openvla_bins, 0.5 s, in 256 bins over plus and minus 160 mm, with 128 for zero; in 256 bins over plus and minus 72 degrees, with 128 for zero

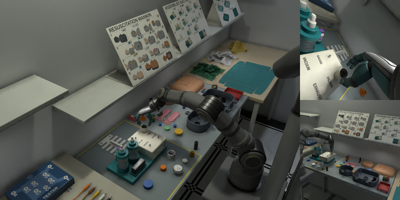R -30 126 1410, 0 84 54, -97 -14 21, 39, tips 12 14 105, 20 65 105, 5 65 105. Base. Camera 1018, 0 -84 -55

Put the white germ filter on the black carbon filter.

179 150 100 128 100 110 124 128 128 128 128 128 128 128 128 128 128 128 128
